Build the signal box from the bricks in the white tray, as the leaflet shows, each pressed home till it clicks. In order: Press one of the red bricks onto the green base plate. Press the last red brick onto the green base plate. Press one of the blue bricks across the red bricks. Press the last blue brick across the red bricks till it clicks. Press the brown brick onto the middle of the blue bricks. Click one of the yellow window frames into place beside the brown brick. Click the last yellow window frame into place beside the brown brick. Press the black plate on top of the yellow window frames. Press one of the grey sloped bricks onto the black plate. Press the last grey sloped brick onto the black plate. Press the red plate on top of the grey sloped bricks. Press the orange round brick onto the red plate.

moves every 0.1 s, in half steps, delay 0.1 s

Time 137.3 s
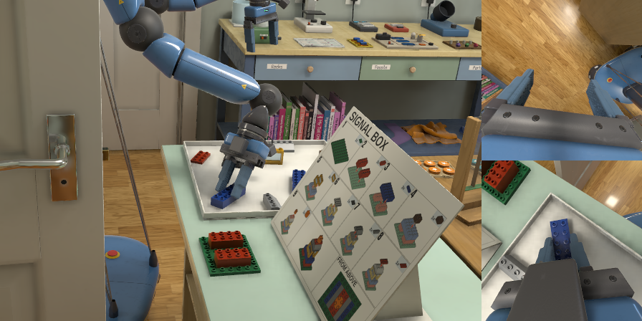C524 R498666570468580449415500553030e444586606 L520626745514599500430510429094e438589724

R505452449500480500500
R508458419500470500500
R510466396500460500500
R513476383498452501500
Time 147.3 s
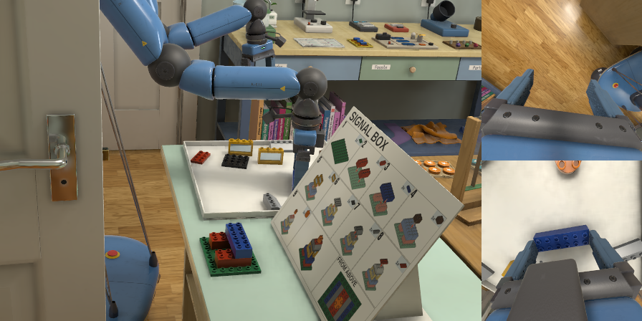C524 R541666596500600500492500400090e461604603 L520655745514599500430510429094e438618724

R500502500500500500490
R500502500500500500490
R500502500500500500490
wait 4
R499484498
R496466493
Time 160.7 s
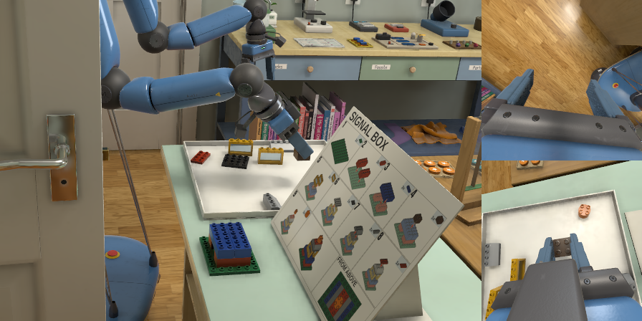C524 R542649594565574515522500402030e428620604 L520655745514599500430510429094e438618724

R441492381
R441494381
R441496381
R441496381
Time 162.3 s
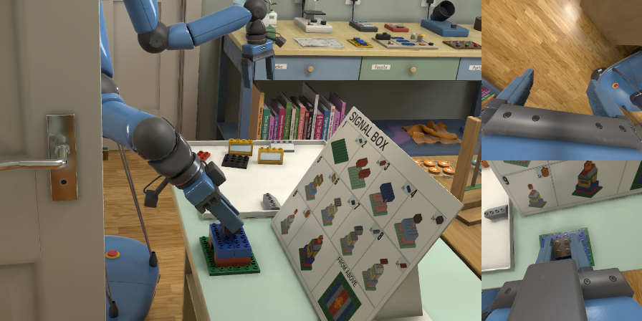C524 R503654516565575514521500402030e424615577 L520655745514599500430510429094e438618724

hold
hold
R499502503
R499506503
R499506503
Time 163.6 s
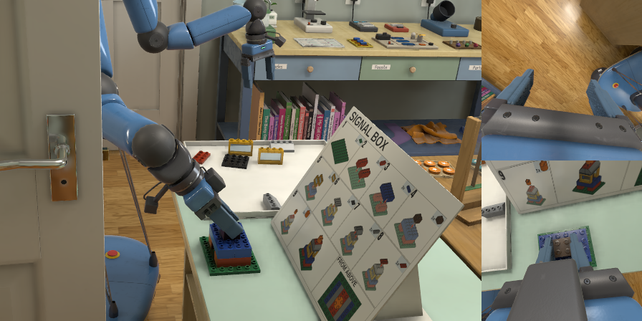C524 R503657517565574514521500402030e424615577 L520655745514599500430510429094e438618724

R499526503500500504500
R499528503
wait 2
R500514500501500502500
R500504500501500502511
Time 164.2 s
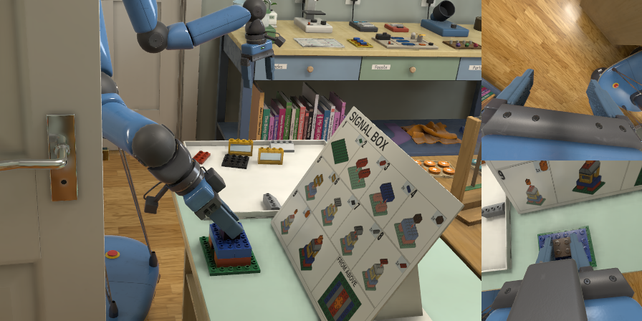C524 R503657517565574514521500402030e424615577 L520655745514599500430510429094e438618724

R500500500
R500500500500500500500
hold
hold
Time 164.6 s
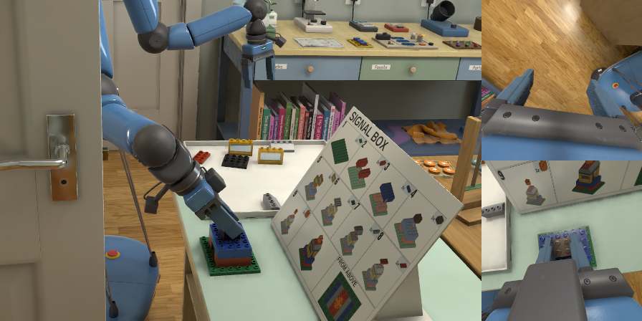C524 R503657516565574514521500402036e424616577 L520655745514599500430510429094e438618724

hold
R500500500
hold
hold
R500484500
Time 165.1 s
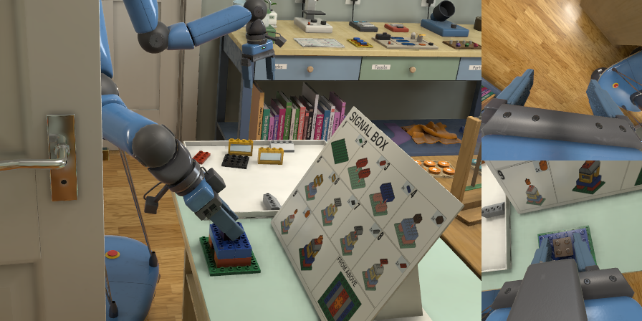C524 R503657517565575514521500402041e424616577 L520655745514599500430510429094e438618724

R499468503
R502462515
R504466533
R511472562500502500500
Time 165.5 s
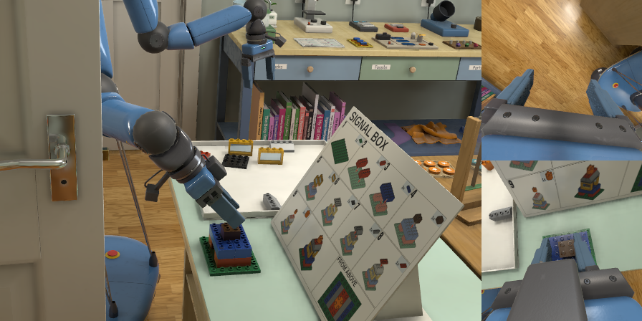C524 R503651519565575514521500402041e424616578 L520655745514599500430510429094e438618724

R516480592500504500493
R520484613
R523488621502502499500
R523494621502504499500
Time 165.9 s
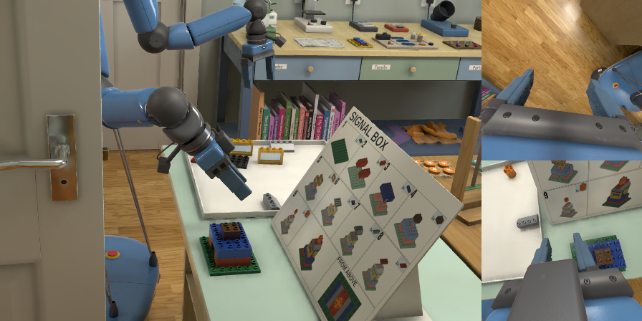C524 R507646540565575512519499402040e420620591 L520655745514599500430510429094e438618724

R524496623502504499500
R522498624502504499500
R521502622
R524504623500502500500
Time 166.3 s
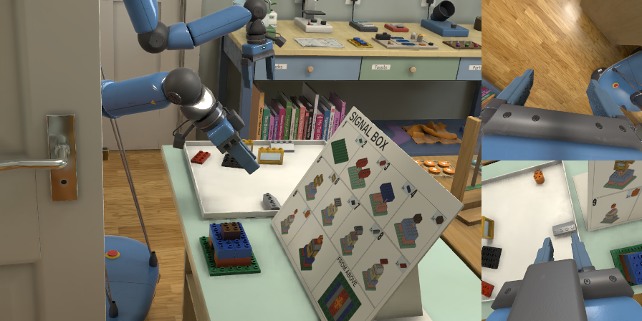C524 R511646568566575510515500401034e411623605 L520655745514599500430510429094e438618724

R525504621500504500500
R525506621
R525510621502502499500
R525516621502504499500
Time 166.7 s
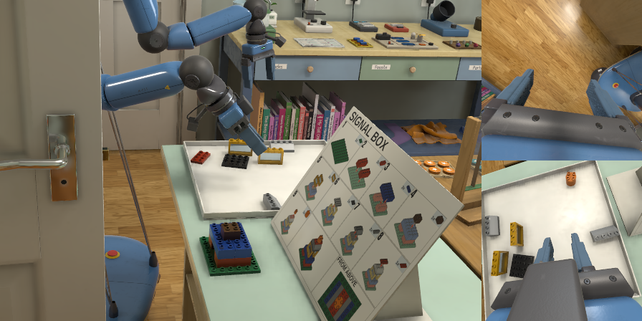C524 R517647595566575508513500401034e403623609 L520655745514599500430510429094e438618724

R528518618
R526522604500502500500
R526526588
R521528558
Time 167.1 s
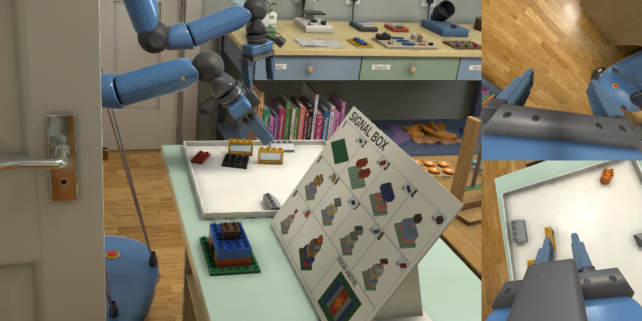C524 R522651620567574506510500400034e404623608 L520655745514599500430510429094e438618724

R515524531
R508514512
hold
R499500498500502500500
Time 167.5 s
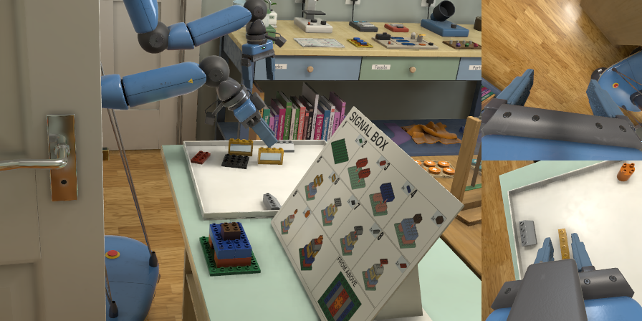C524 R525655627567574507510500401034e408623609 L520655745514599500430510429094e438618724

hold
hold
R503506501
R507514500
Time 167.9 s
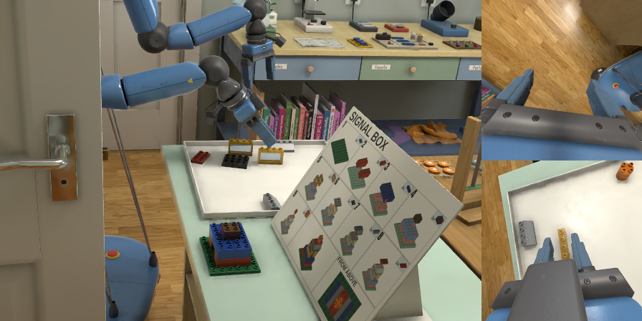C524 R525656626567574506509500400034e408623609 L520655745514599500430510429094e438618724

R509520499
R509522499500502500500
R507520500
R506516501500500500466
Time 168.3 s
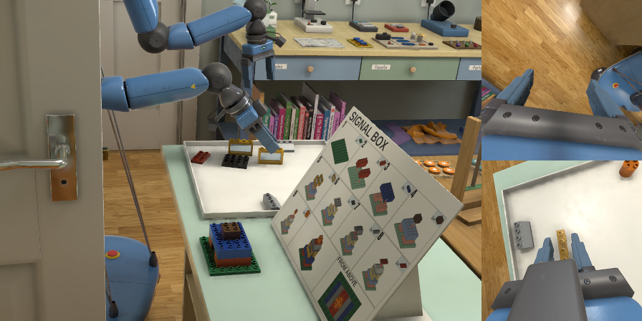C524 R527660626567574505508500400034e409623609 L520655745514599500430510429094e438618724

R503510501
hold
hold
hold
hold
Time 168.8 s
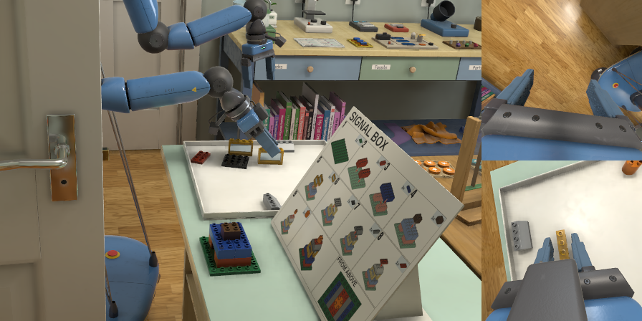C524 R528662627567574506509500400034e410623609 L520655745514599500430510429094e438618724

hold
hold
hold
R499486498
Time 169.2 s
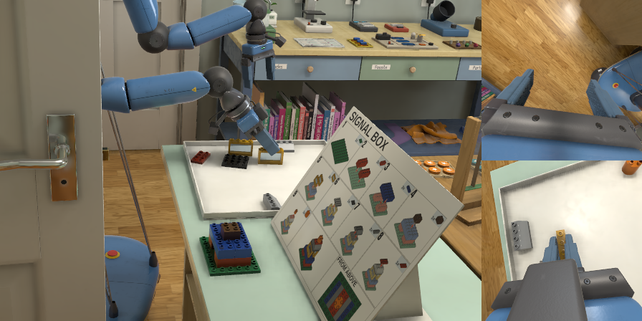C524 R527662627567574506509500400014e410623609 L520655745514599500430510429094e438618724

R500468496500502500500
R496452479500508500500
R493444455500516500500
R489446424500528500500
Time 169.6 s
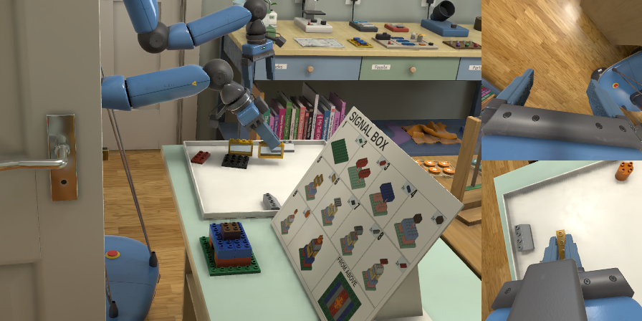C524 R527656624567574504506500400014e410623609 L520655745514599500430510429094e438618724

R486450400500538500500
R482460386500542500500
R479468378500544500500
R479474374498546501500
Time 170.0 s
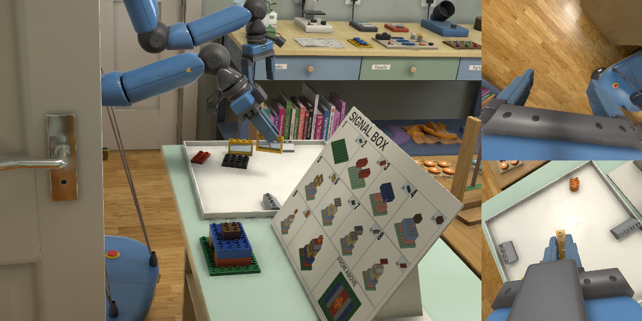C524 R524645604566574487480501402014e409623609 L520655745514599500430510429094e438618724

R479478374498548501500
R479482374498548501500
R479486374498548501500
R476490373500548500500
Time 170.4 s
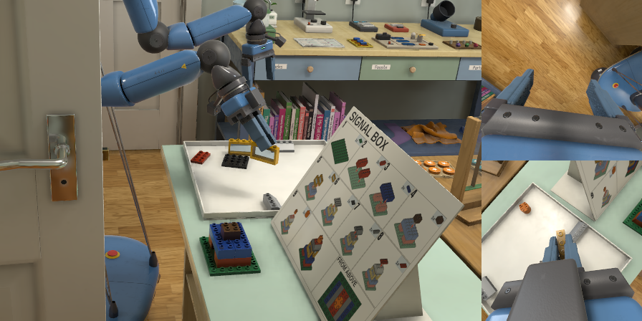C524 R519640576557575465447500415014e412623608 L520655745514599500430510429094e438618724

R476492373499548498500
R476494373497548499500
R475498376498548501500
R475502379498546501500
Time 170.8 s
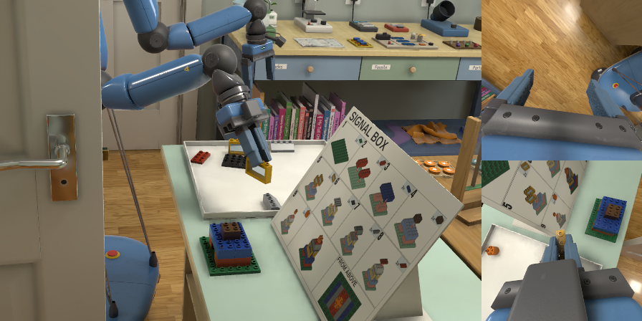C524 R514638548541574447421501439014e419622604 L520655745514599500430510429094e438618724

R475506383500544500500
R479510400500538500500
R483514421498530501500
R488518448498520501500
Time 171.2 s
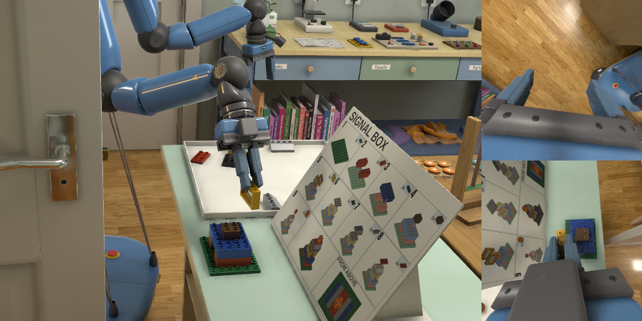C524 R509639523521575437405500468014e429619596 L520655745514599500430510429094e438618724

R495518470500512500500
R500514488
R499510498
R498506501
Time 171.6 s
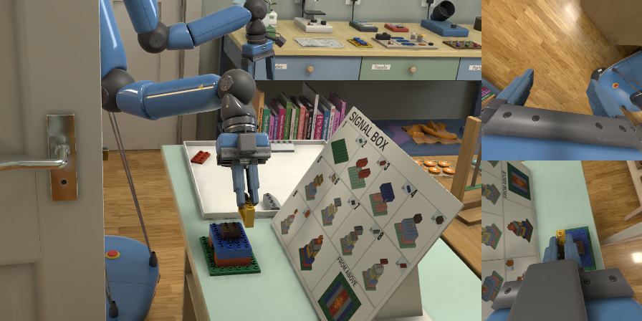C524 R508643515514575435402500478014e432618593 L520655745514599500430510429094e438618724

hold
hold
R502506499
R503512501500502500500
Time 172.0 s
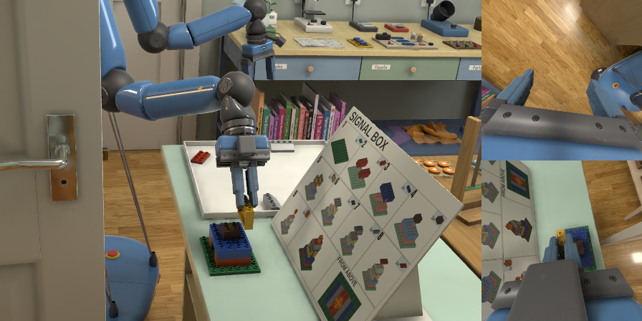C524 R507644515514575435402500478014e432618593 L520655745514599500430510429094e438618724

R500516500
R500518500
R497518499
R494514499
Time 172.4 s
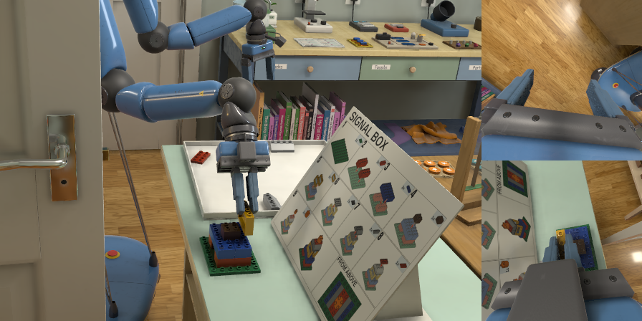C524 R508648515514575435402500479014e432618593 L520655745514599500430510429094e438618724

R494510499
R498508501
R498508501
R500508500
